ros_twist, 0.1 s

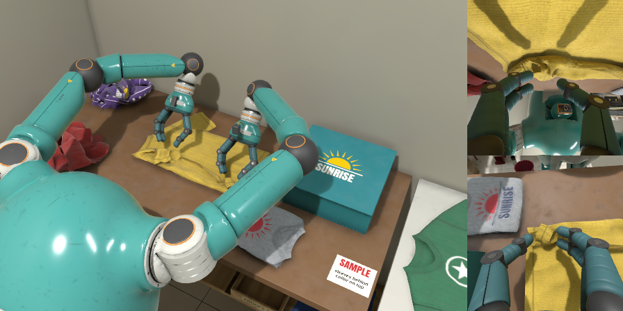R 468 -133 54, -68 0 -74, 0 100 0, 36, tips 0 -27 146, 12 26 147, -12 26 147. L 488 98 63, -63 -1 -78, 0 -100 0, 37, tips 0 28 145, 12 -27 146, -12 -27 147. Base. Camera -275 -545 897, 64 35 -68, 48 -88 0

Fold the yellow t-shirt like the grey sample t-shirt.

right_twist: {linear: {x: 0.029, y: 0.001, z: 0.052}, angular: {x: -0.01, y: -0.41, z: 0.00}}
right_gripper: {position: 0.036}
right_thumb: {thumb_x: 0.000, thumb_y: 0.000, thumb_z: 0.000}
right_index: {index_x: 0.000, index_y: 0.000, index_z: 0.000}
right_middle: {middle_x: 0.000, middle_y: 0.000, middle_z: 0.000}
left_twist: {linear: {x: 0.025, y: 0.000, z: 0.061}, angular: {x: 0.00, y: -0.40, z: 0.00}}
left_gripper: {position: 0.037}
left_thumb: {thumb_x: 0.000, thumb_y: 0.000, thumb_z: 0.000}
left_index: {index_x: 0.000, index_y: 0.000, index_z: 0.000}
left_middle: {middle_x: 0.000, middle_y: 0.000, middle_z: 0.000}
cmd_vel: {linear: {x: 0.000, y: 0.000}, angular: {z: 0.00}}
